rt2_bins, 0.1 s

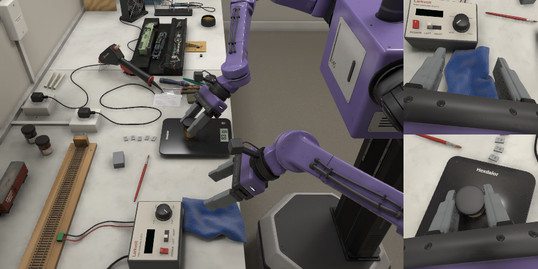R 539 2 59, 66 34 -67, 45 -89 0, 39. L 471 308 129, 74 -9 -67, -13 -99 0, 72. Camera 493 819 742, 1 -75 -66, -100 -1 0

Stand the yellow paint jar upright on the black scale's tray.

0 128 127 128 128 128 128 64 128 128 128 128 128 128 59
